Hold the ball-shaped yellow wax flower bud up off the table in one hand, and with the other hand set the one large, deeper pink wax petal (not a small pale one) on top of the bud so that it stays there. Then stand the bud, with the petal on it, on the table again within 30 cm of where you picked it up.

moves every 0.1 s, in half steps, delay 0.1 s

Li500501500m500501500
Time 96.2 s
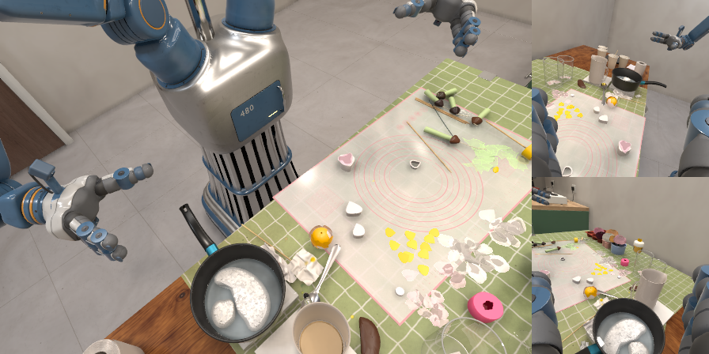C553 R435592311600507494495490401115t500428616i515570617m485570617e388527361 L575592403440507420422471556115t500572616i515429617m485429617e560535476

R510504505t500505500i500494500m500494500 L490508495504496498500t500495500i500506500m500506500
R523510514500504502500t500511500i500488500m500488500 L475524490512490495500t500488500i500512500m500512500
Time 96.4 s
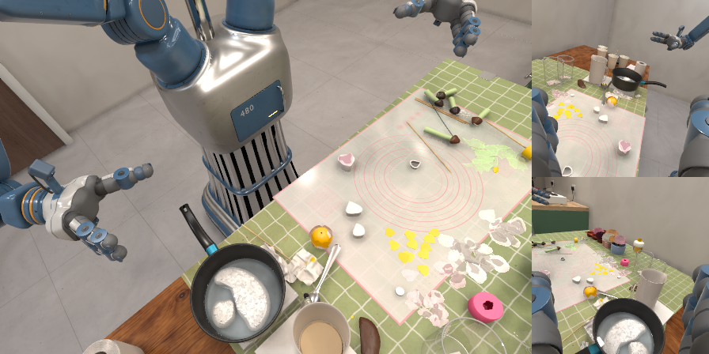C553 R435592311600507494495490401115t500428616i515570617m485570617e388527361 L575592403440507420422471555115t500572616i515430617m485430617e560535476

R538518521500506504500t500511500i500489500m500489500 L461536485519486493500t500488500i500511500m500511500
R550524526498508506500t500510499i500490499m500490499 L453542482525482492500t500490499i500511499m500511499
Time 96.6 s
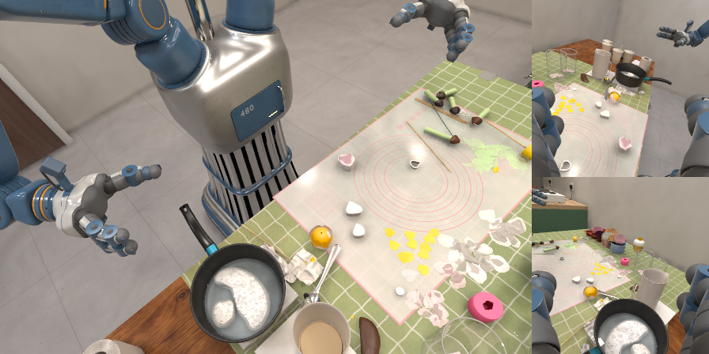C553 R438594313599508492493490401105t500435617i515562618m485562618e389527361 L572596401444513418419469550104t500565617i515438618m485438618e558533476

R558530531497510508500t500510499i500490499m500490499 L453544482527480490500t500490499i500511499m500511499
R564536533497512508500t500511500i500489500m500489500 L453542482527480488500t500489500i500511500m500511500
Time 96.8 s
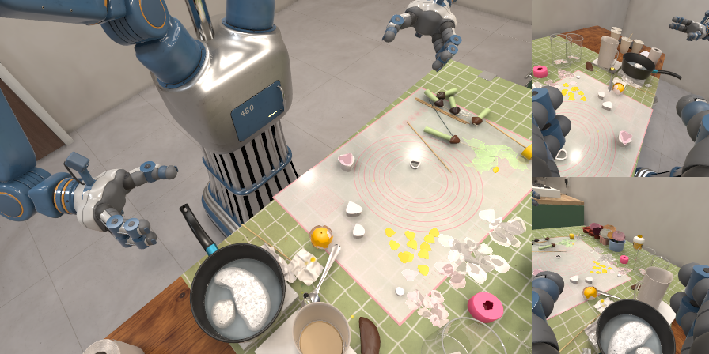C553 R445597316599510489490489401094t500441616i515557618m485557618e390526362 L566600399451523416415468541092t500559616i515444618m485444618e556529476

R566542533497512510500t500501500i500499500m500499500 L455540484529480488500t500488500i500512500m500512500
R566544533497514510500t500504500i500497500m500497500 L457538485529478488500t500488500i500512500m500512500
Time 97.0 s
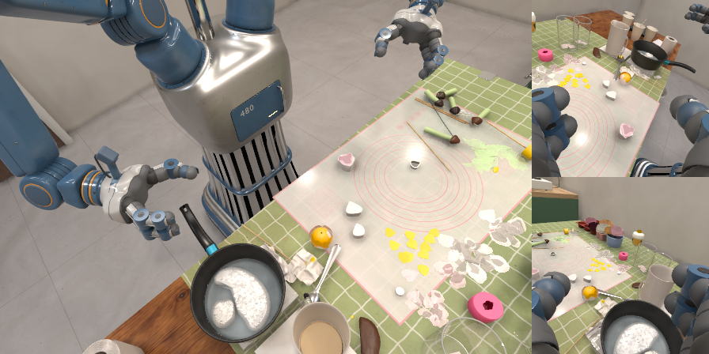C553 R452601319598513484486487402082t500447616i515551617m485551617e392525362 L561605397459534415410468531080t500553616i515450617m485450617e553525475

R564546531499514510500i500498500m500498500 L459538485527478490500t500489500i500510500m500510500
R562550531499514512500t500504500i500496500m500496500 L459538487527480490500t500497500i500502500m500502500
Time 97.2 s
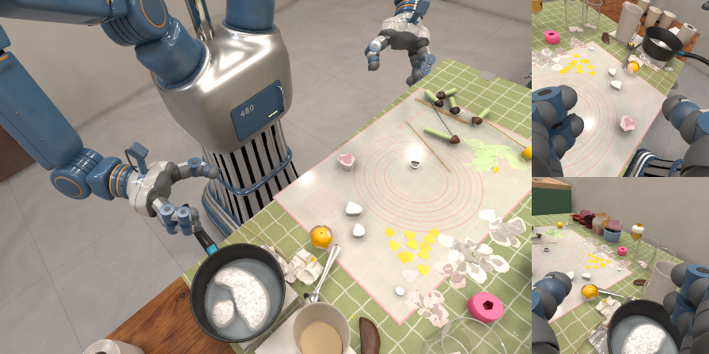C553 R459606323596516479481486403082t500447616i515551618m485551618e394525360 L556610395468544416407469519067t500546616i515456617m485456617e550521474

R560552529497514512500t500501500i500499500m500499500 L461536487529480488500t500498500i500502500m500502500
R558554527497516510500t500504500i500497500m500497500 L461536485529478488500t500499500
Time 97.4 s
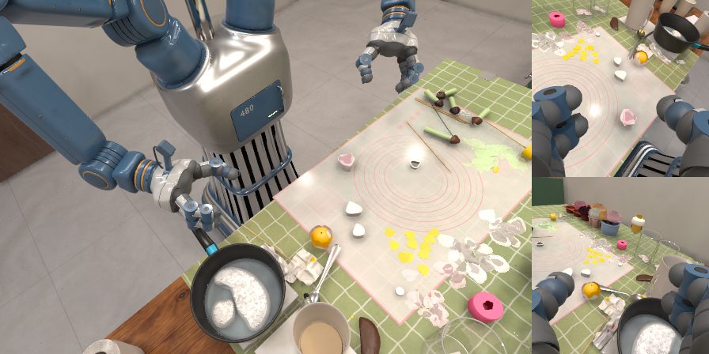C553 R466612326594521473476484404078t500449616i515549618m485549618e396527358 L552614394476554419405471509062t500543616i515459617m485459617e548518473

R556556524497516510500t500502500 L461538485527478490500t500495499i500504499m500504499
R554560522497514512500t500503500 L461538487529480490500t500497500i500503500m500503500
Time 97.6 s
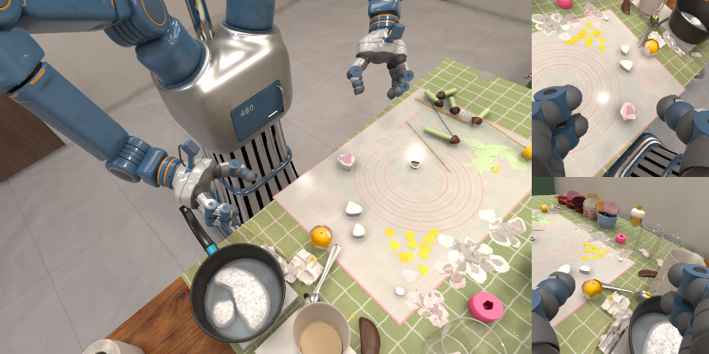C553 R473618329592523467471482406076t500450616i515548618m485548618e399531355 L547618392485563424403475498061t500542616i515459617m485459617e546517471

R553564520497514510500t500507500i500494500m500494500 L461540487529480490500t500497500
R549566518497514510500t500502500i500498500m500498500 L461540485529478490500t500494499i500505500m500505500
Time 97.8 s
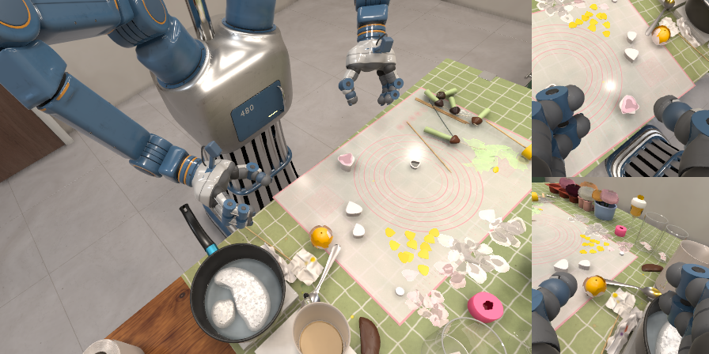C553 R479625332589527462467480408073t500452616i515547618m485547618e404536351 L543622390493572431403479488056t500540616i515461617m485461617e544515466

R547568514497512510500t500499500i500500499m500500499 L463542485529478490500t500499500i500501500m500501500
R545568510497512508500i500502500m500502500 L465542485527478488500t500501500e401490378
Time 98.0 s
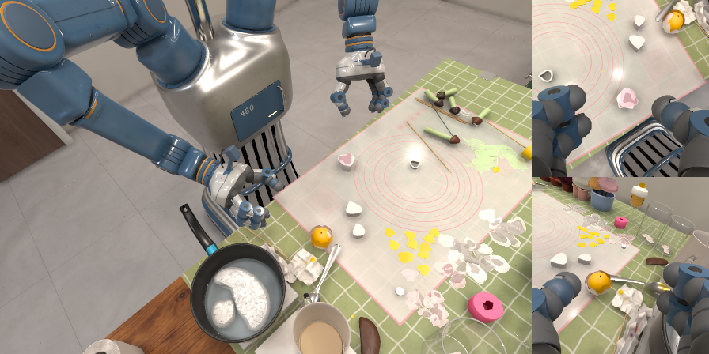C553 R484633334586530458463478410068t500454616i515545618m485545618e410543347 L538627389501579439404484478052t500537616i515463617m485463617e538513455

R542566507500510506500 L465546485527478488500e379502374
R538564503500506504500i500501500m500501500 L465548481527478488500i500499500m500499500e361518377
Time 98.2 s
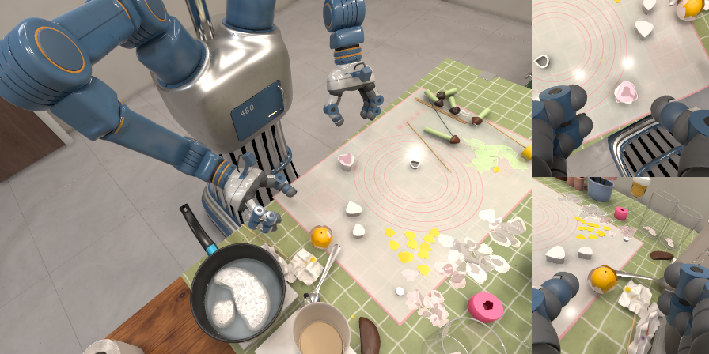C553 R490641335583532454460476412071t500452616i515546617m485546617e416551344 L534632387508585448405491469053t500538616i515463617m485463617e528512442

R532556499 L471552480527478488500e358536389
R526548496 L478556478525478488500e371550406
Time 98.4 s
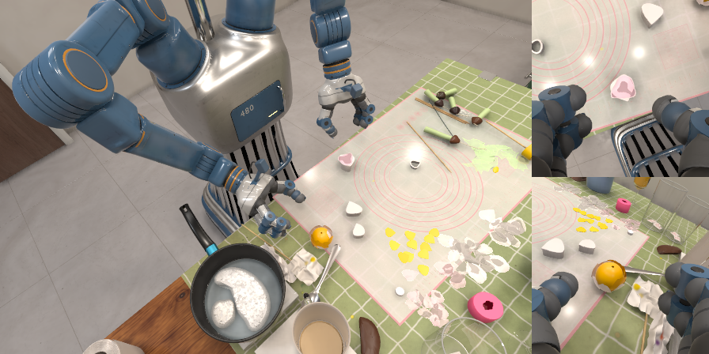C553 R494648335582532452459475412072t500452616i515546617m485546617e421559342 L531638385516590458408498461054t500539616i515462617m485462617e513514429

R520540496 L485552483521482492500e403554430
R519530493 L495544486517486493500
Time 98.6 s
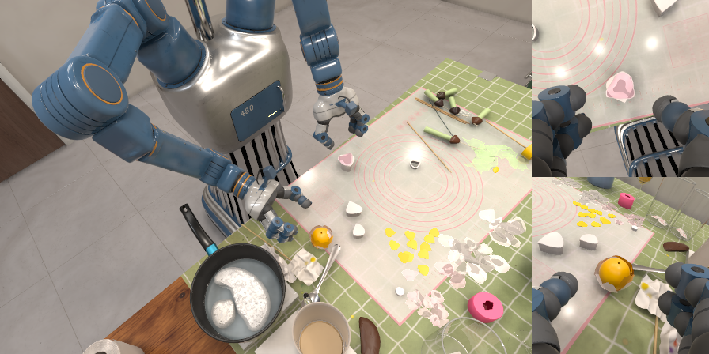C553 R496653334582532452459475412072t500452616i515547617m485547617e424564341 L528644383522592468411506455054t500539616i515462617m485462617e499520418

R512518495 L501528492510492495500
L500512498
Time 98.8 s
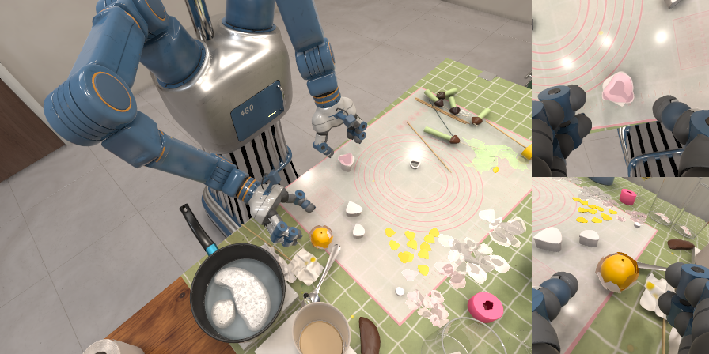C553 R498656333582532452459475412072t500452616i515547617m485547617e426568341 L528649382526593475413511451054t500539616i515462617m485462617e492525413

hold
hold
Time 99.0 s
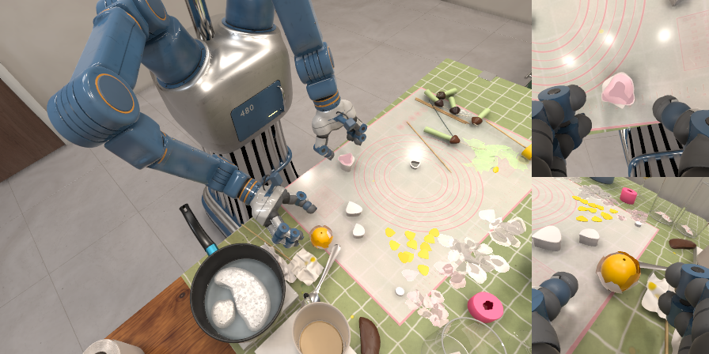C553 R498657333582532452459475412072t500452616i515547617m485547617e426569341 L528650381526593476414511451054t500539616i515462617m485462617e491527411

R502500500 L500502500
R513508493 L504514498
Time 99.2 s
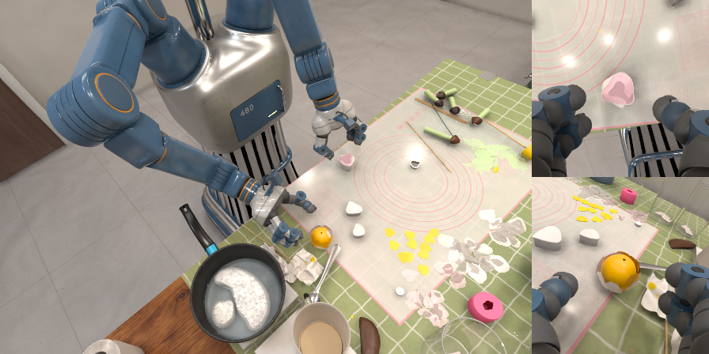C553 R498656333582532452459475412072t500452616i515547617m485547617e426569341 L528650382526593475414511451054t500539616i515462617m485462617e491527411

R525514486 L508526497
R531518484 L510530495e499532482
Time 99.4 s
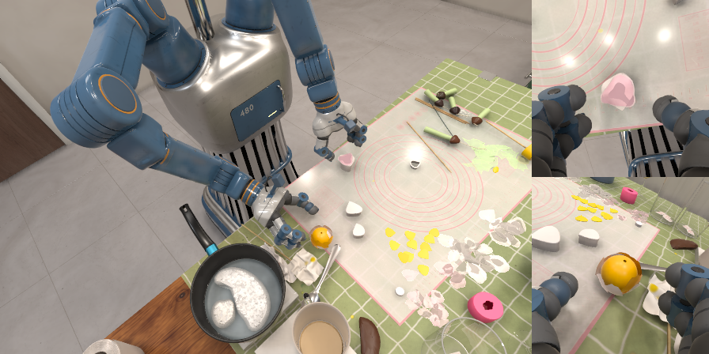C553 R500658332582532452459475412072t500452616i515547617m485547617e427569341 L529652381526593476414511451054t500539616i515462617m485462617e491528410

R529518484 L510528495e495532482
R523514486 L508524495e497528486
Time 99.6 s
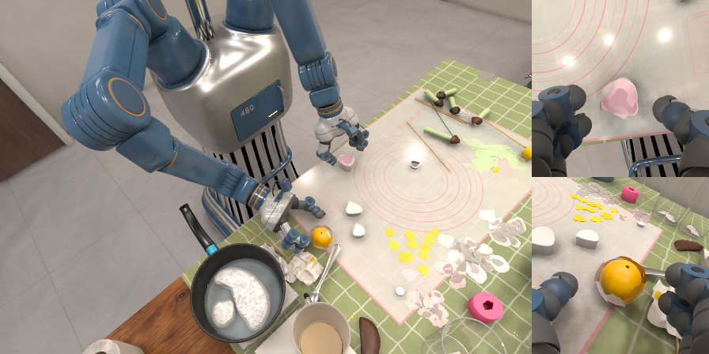C553 R504660330582532452459475412072t500452616i515547617m485547617e430572341 L530655381526593476414511451054t500539616i515462617m485462617e491532408

R521512490 L504520494e499524488
R517508491 L504516498e499520490
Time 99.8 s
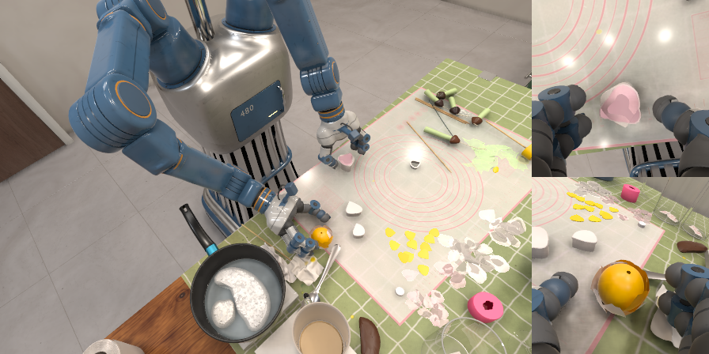C553 R507662329582532452459475412072t500452616i515547617m485547617e431573342 L531658380526593476414511451054t500539616i515462617m485462617e491535407

R511504493 L502510498e498512494
Le498510496
